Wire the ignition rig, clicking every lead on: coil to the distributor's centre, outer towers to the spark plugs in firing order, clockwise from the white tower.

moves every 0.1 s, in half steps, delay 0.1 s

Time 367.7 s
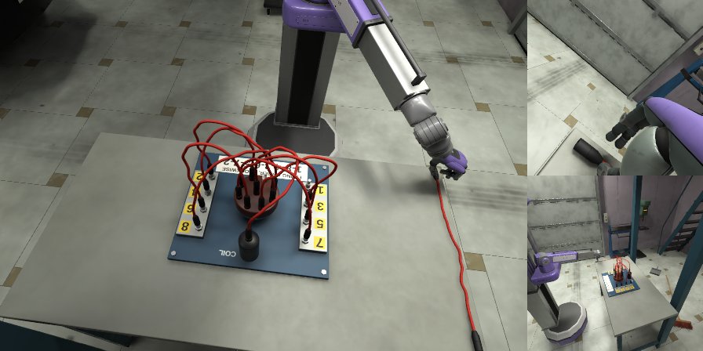C555 R650700397508600500599492490027t515526622i524569623m506569623r492531578l482533570e609644418

R502530509
R501522504
R500510502
R500504502
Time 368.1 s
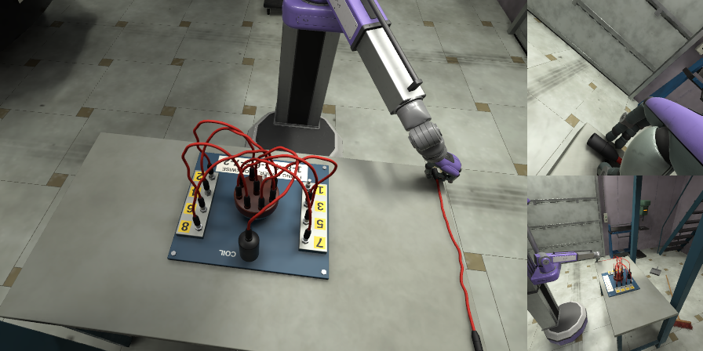C555 R650705399508600500599492490027t515527621i524569623m506569623r492531578l482533570e609650420

hold
hold
Rt500502501i500496500m500495500
Rt500503501i500495500m500494500
Ri500495500m500494500
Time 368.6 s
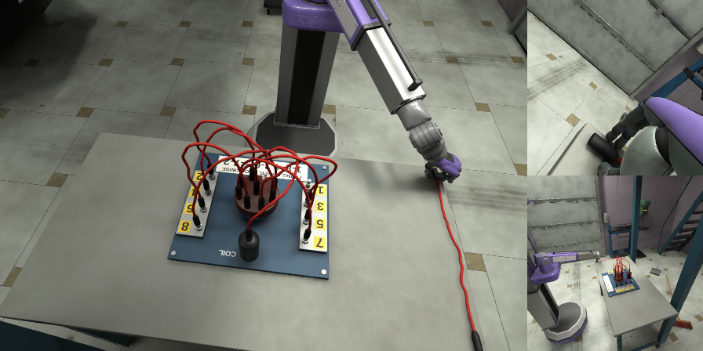C555 R650705399507600500599493490025t515527622i524567623m506567623r492531578l482533570e609650420

Rt500504500i500494499m500494499
Rt500505500i500495499m500494500
Rt500506500i500495499m500494500
Ri500498500m500495500
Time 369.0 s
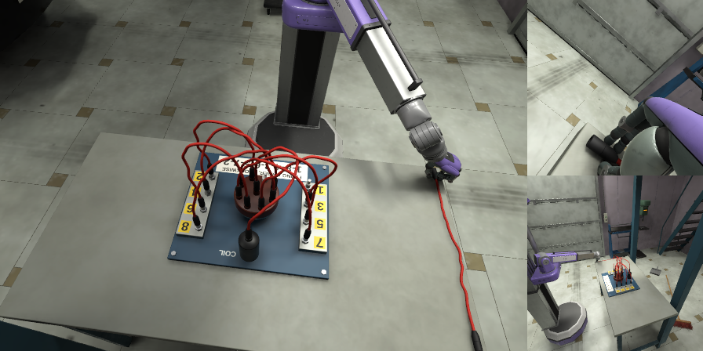C555 R650705399507600500599493490016t515528622i524560622m506559623r492531578l482533570e609650420

Rt500506500m500494500
Rt500501500m500499500
Ri500496499
Ri500495499m500500499
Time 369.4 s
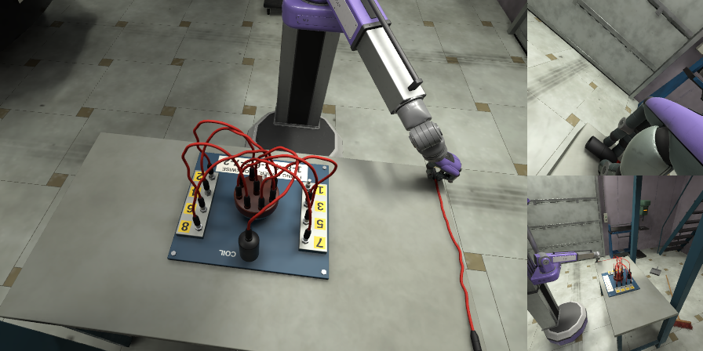C555 R650705399507600500599493490012t515530623i524559622m506556624r492531578l482533570e609650420

Rt500503499i499500500m500497499
Rt501516495i498496499m499491496r500499498l501500499
Rt503528489i497489497m499486493r500499496l501499496
Rt505536482i497483494m498482490
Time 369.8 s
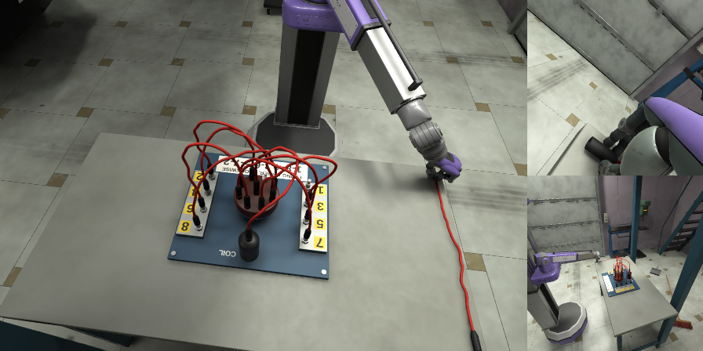C555 R650705399507600500599493490011t515530622i523558622m506555623r492531578l482533570e609650420

Rr500499496l501499496
Rr500499496l501499496
Rt504536482m497482490r500499496
Ri497484494r500499496l501500496
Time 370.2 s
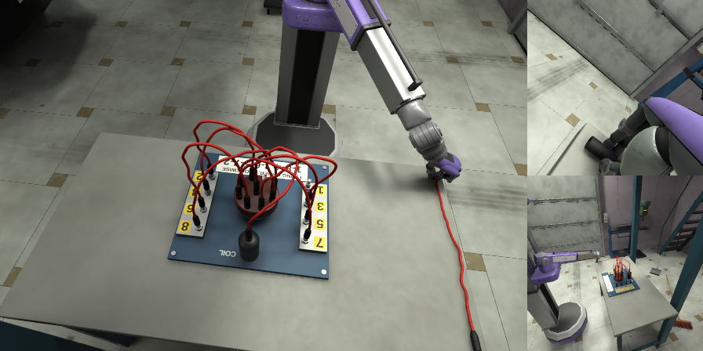C555 R650705399507600500599493490008t515532622i523556622m508554623r492530573l483531564e609650420

Rm497481490r500499496l501500496
hold
Rr500499496l500500497
hold
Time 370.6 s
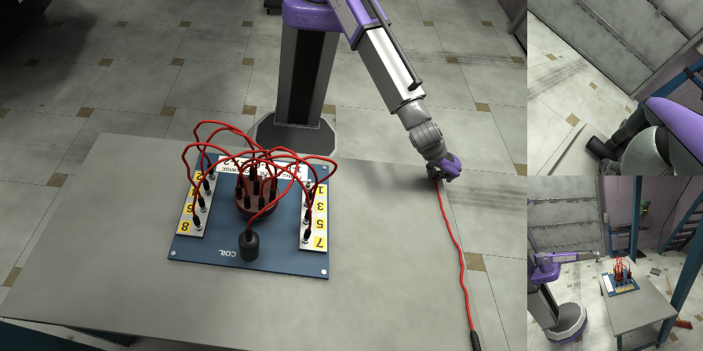C555 R650705399507600500599493490008t515532622i520556621m506553623r492529569l484531560e609650420

Ri500483494r500500496l500500498
Rt504533484i500485494m498485491r500500498l501500500
Rt502520492i501494498m499496496r500500503l500500505
Rt500503498i502507501m500509499r500501506l499501511
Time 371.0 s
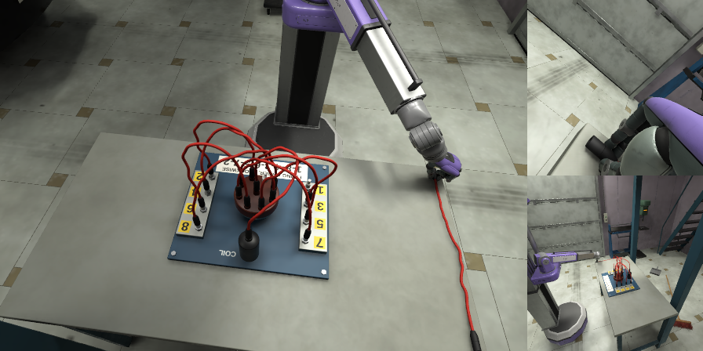C555 R650705399507600500599493490008t515531622i521556621m507554623r492528566l483531557e609650420

Rt500497500i502510501m499513500l499501508
Rt500495500i502510501m500513500r500501503
Rm500508500r499501503l500501502
Rt499494501i501502500m500502500r499501503l500501502
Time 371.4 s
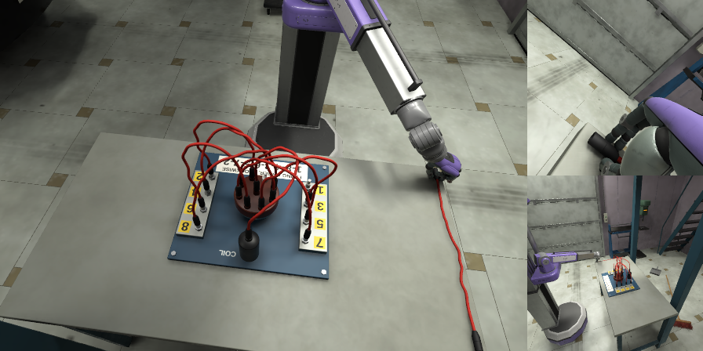C555 R650706399507600500599493490021t515531621i524567623m506567623r492529573l482532566e609650420

Rt499494502r499501503l500501502
Rt499494502i500499500r500501503l500501502
R498504500t499493502m500499500
hold
Rt499492502l500500503
hold
Rt499491503
hold
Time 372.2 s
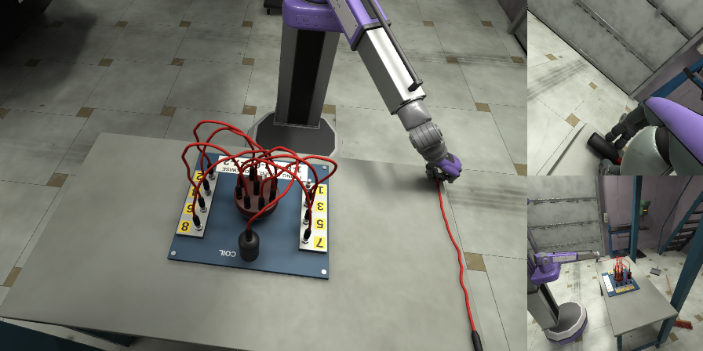C555 R650706399507600500599493490022t516530621i524567623m506567623r491531578l482533571e609650420

Rt499498502i500496500m500497500
R498506501t499502501i500495500m500496500
Ri500494499m500496500
Rt499503500i500494499m500496500
Rt499503500m500496500
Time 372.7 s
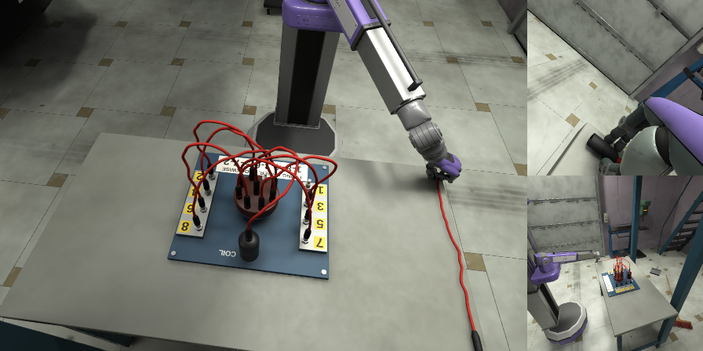C555 R650705399507600500599493490015t515532622i524562623m506563623r491531578l482533571e609650420

Rt500498500i499502500m500496500
Rm500496500
Rm500496500
Rt500505499i500495499m500498499l501500500
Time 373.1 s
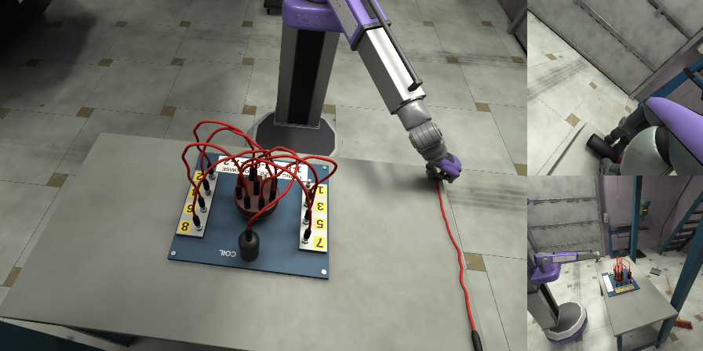C555 R650706399507600500599493490014t516532621i523563623m506559623r491531578l482533571e609650420

Rt501518494i499488497m499493496r500499496l501499497
Rt503529487i498483495m499487493l502499496
Rt504531485i497484495m499486493r500499496
Rm499486493r500499496l502500496
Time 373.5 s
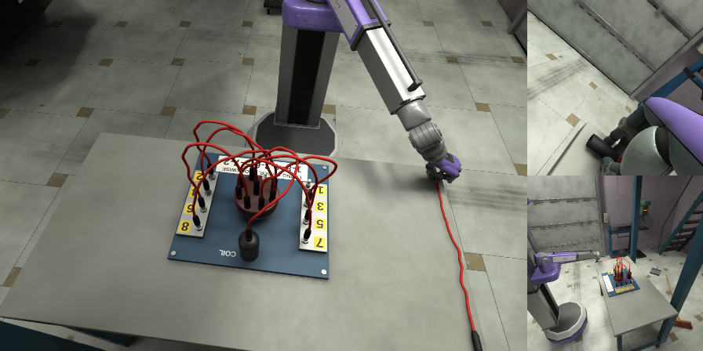C555 R650706399507600500599493490009t515534620i524559622m506557622r492530575l482532567e609650420

Rt504531485i497483494m498485492r500499496l501499496
Ri497482494r500499496l501499496
Rt504532484m500484492r500499496l501499496
Rr500499496l501500496
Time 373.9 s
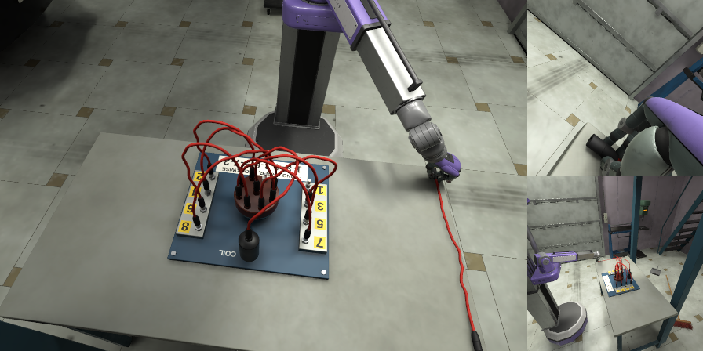C555 R650706399507600500599493490008t515534621i524559622m501555621r492529572l483531562e609650420

Rm504486493r500499496
Rr500499496l500500498
hold
Rr500500496l500501498
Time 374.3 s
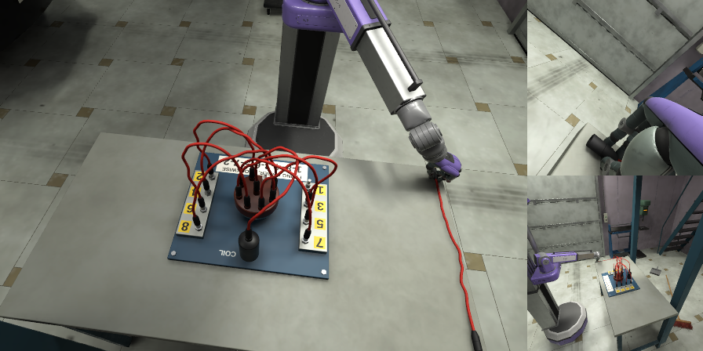C555 R650706399507600500599493490008t515534621i523558622m501555621r492528566l483531558e609650420

R498500500
R498480501
R494458507
R476440523496498501500t504530486i497484494m504488494r500501498
R454438542493494504500t503525490i498487496m504491496
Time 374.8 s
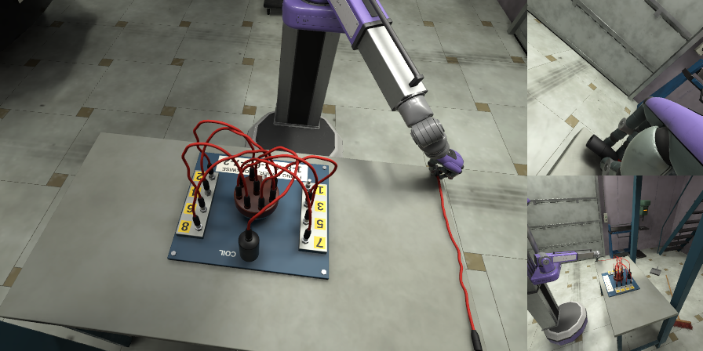C555 R649700399507600500599493490008t515533621i523558622m501554621r492528565l483531556e609647420

R430448557490490506500
R413466559490488506500t503527489i498486496m501488495
R400476555490488506500t504531486i497484494m500486493
R396482546492486506500t504534483i496482493m500484491
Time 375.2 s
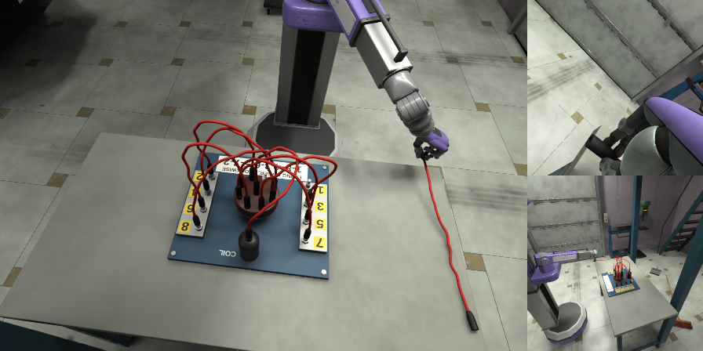C555 R631690412504600492600496499009t515533622i524558622m505556623r492529564l483531556e593635436

R391486541494486507500t504535482i496481493m500483491
R388488534495484505500m501483491
R385490533493484502500
R387490532494484500500
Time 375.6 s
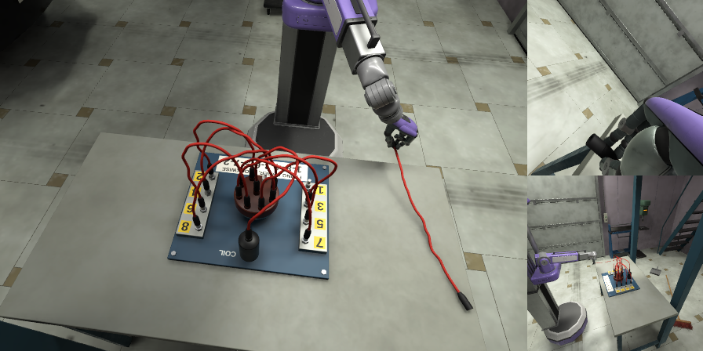C555 R611688418502599487600499509008t515533622i524557622m505555623r492529564l483531556e579633442

R386488536492484500500t505536481m498482491
R386486536492484500500
R388484538490484500500
R389482540488484499500t504538480i495481492m497482490
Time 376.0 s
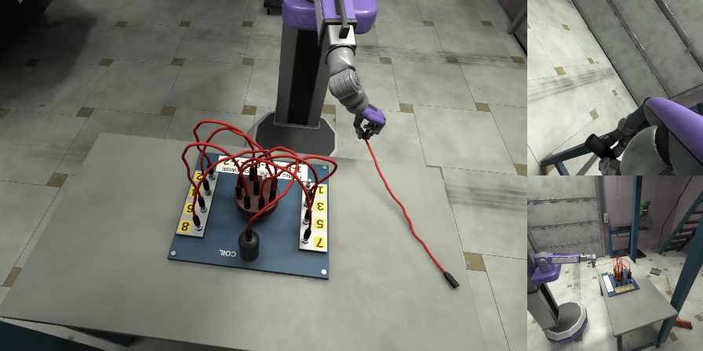C555 R584685426506598480598499521008t516533622i525557622m507555623r492529564l483531556e555630451

R390480543486484499500
R388480544484484498500
R388478542484486496500
R389474538483488494500
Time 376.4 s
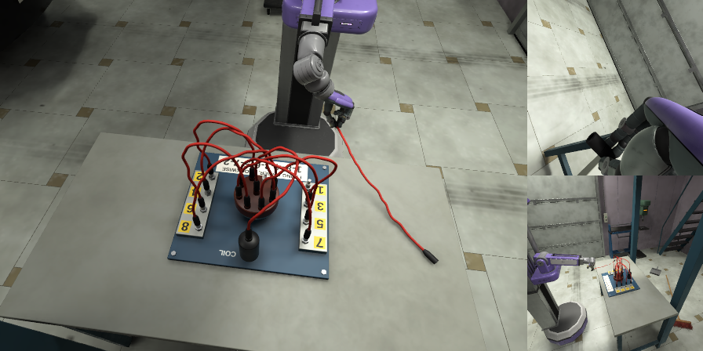C555 R564681434510595471595499531008t517533622i522558622m507554623r492529564l483531556e540628459

R388472530480490491500
R388470520476494488500
R391466506468500486500
R398466495462508486500
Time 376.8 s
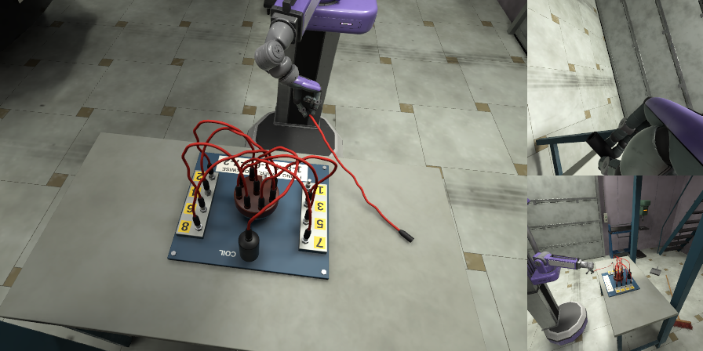C555 R541675439520588457593496537008t517533622i522558622m507554623r492529564l483531556e519625468

R414468483460514488500
R429472472459520490500
R442474461460524494500
R452476453460526494500
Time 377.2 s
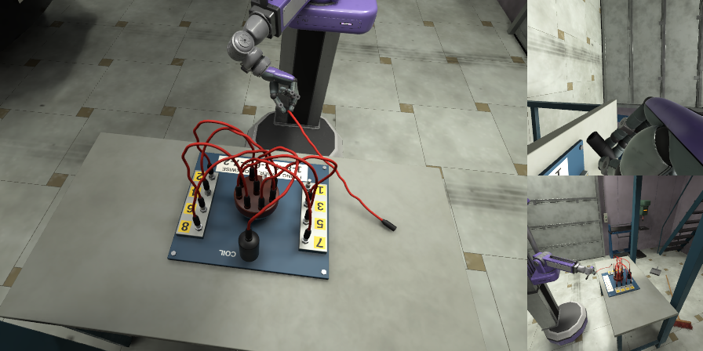C555 R523667432520567428597498525008t517533622i522558622m507554623r492529564l483531556e500626478

R462480445462528497500
R468482438461532499500
R476486430463534499500
R481490425465534500500
